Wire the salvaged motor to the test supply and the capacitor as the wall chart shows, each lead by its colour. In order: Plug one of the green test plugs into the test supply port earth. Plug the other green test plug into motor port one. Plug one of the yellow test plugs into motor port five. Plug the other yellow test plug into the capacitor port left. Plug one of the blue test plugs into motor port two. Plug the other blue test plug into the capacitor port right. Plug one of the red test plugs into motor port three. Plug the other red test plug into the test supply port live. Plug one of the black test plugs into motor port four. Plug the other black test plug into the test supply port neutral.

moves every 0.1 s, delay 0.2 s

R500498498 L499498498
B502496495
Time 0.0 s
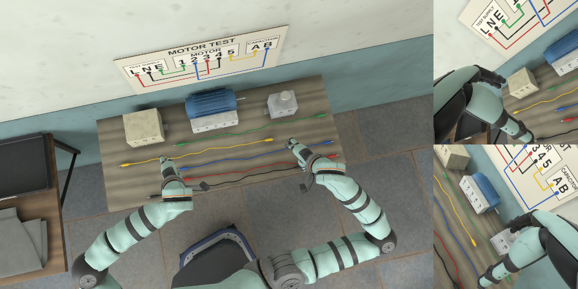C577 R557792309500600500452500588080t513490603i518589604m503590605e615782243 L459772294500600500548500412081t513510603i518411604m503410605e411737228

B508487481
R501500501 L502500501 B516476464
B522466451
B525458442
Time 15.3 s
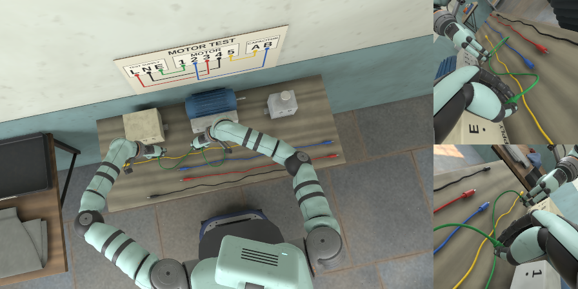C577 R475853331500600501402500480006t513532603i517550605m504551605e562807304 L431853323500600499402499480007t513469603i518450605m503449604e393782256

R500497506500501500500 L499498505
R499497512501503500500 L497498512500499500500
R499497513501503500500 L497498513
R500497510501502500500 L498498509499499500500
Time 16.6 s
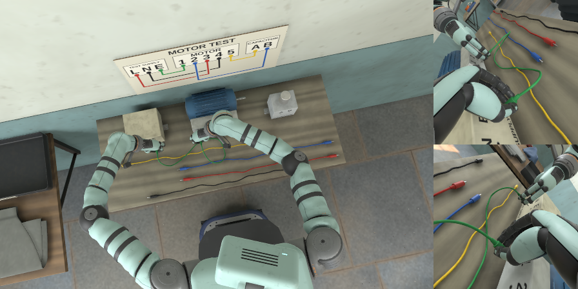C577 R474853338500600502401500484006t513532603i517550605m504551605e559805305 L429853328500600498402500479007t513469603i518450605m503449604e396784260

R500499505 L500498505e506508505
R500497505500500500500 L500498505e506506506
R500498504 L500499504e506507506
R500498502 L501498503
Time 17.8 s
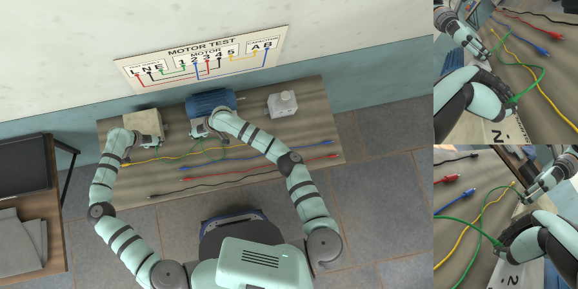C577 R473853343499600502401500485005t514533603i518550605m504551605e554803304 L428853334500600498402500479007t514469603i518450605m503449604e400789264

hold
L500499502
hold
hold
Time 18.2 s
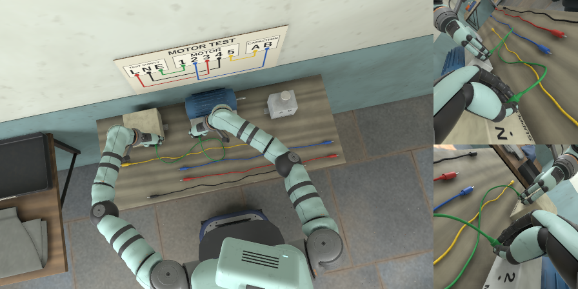C577 R473853343499600502401500485004t515534603i518550604m504551605e553802304 L428853334500600498402500479007t515469603i518450605m503449604e401790264

hold
R501500501t499507497i500495498m500498499 Lt499494498i499505498m500503499
Rt499500500i500499500m500499500 L501499501500500500500t500501500i500501500m500501500
R501499500t500499500i500501500m500501500 L501498500i500499500m500499500
R501499499t500499500i500502500m500502500 L501498499
R502500496499499500500t500499500m500502500 L502498496501501500500m500499500
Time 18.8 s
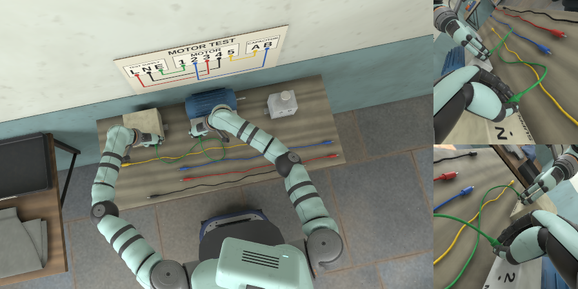C577 R473853343499600502401500485006t516532603i518551605m504551605e553802304 L428853334500600498402500479009t515470603i518449605m503449605e401790264

R502500492499498500500 L503498492
R502500488499498500500 L505498489502501500500
R502500486499498500500m500499500 L505498488
R502499490499498500500t500502499 L504498492
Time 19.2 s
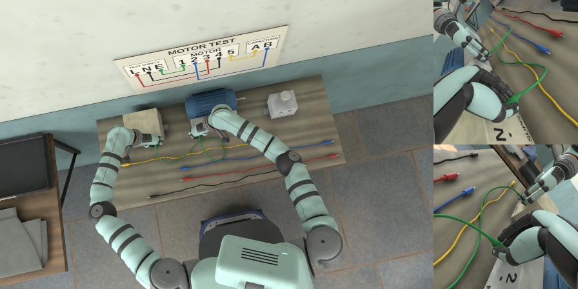C577 R473854342500600501401500483010t515530604i518552605m504553605e555804304 L428854333500600499402500480010t515471603i518448605m503448605e398790261

Ri500499500
Ri500498500 L502499499t499502500i500499500
Lt499503501m500499500
Rt497498501i500500501m499498500 Lt498502502i500501501m500502501
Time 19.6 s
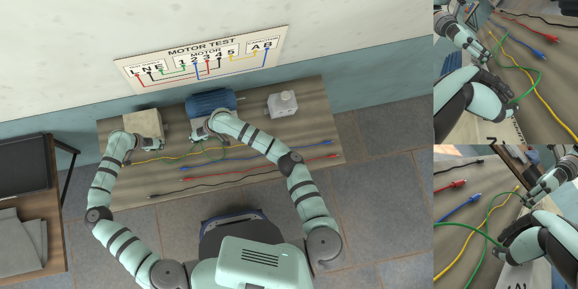C577 R473854339500600500402500481008t515531603i518552605m504552605e555804304 L429854330500600500402500481009t515470603i518449605m503448605e397790259

Rt497495502i500497501m499496501 Lt498499501i500503500m500504500
R501497499m500496500 Lt499496500i500504500m500504500
Rt500503499i500497499m500499499 Lm500501499
Rt501511497i499495498m500497498 Lt500493498i499504499m500501499
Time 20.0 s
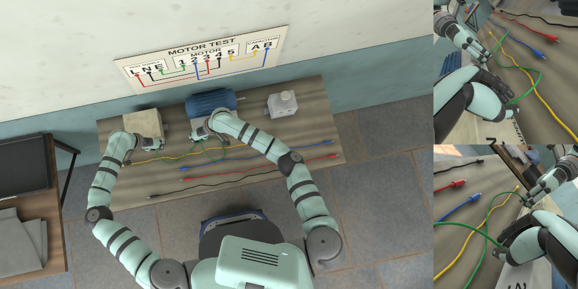C577 R473854339500600500402500481009t513528604i518550606m503550606e555804304 L429854330500600500402500481009t513472605i518450605m503450605e397790259

Rt501514496i499494497m500497498 Lt500493497i499504498m500502499
Rt500509498m500496499 Lt500497499i500501499m500502500
Ri500496499m500497499 Lt500496499i500502500
Rt500508497 Lt500495498i500503499
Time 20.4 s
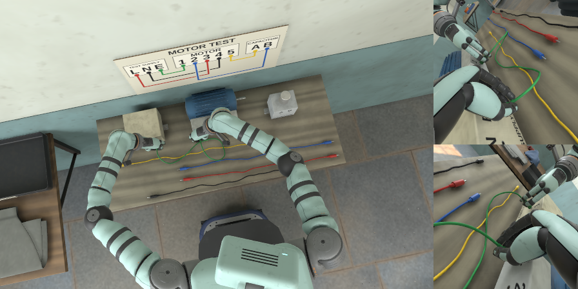C577 R473854339500600500402500481004t513532604i517547604m503550605e555804304 L429854330500600500402500481005t513469604i517453604m503450605e397790259

Lt500494498m500502499
R501499500m500496499 Lt500493498i500503499m500503499
R501498502 L500498502
R502498505 L499498504
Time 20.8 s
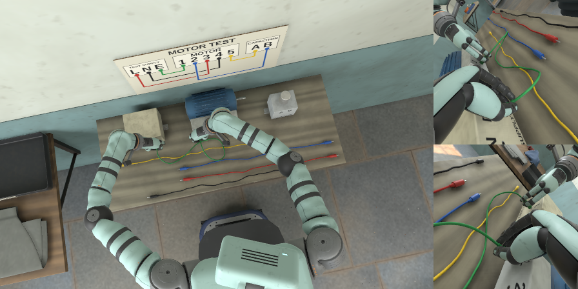C577 R473854339500600500402500481004t513532604i517547605m503550605e555804304 L429854330500600500402500481004t513469604i517453604m503451605e397790259

R502498507t500510497i500494498 L499498505t500493498i500504499
R501498508 L499499507t499491497i500505498m501504498
R500499508t498509497 L498499508t499491497i499506498
R500499509 L498499509
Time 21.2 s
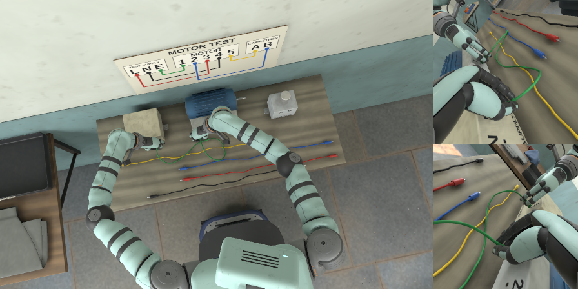C577 R473853340500600500402500481003t516533604i518547605m503550606e553803304 L429853331500600500402500481004t516468604i518453605m503450605e399791261

R500499510t496508497i499495498 L499499509t496491497
R500500510t495507498 L499499510
R500499510t494506498 L500499508
Ri499495498 L500498506
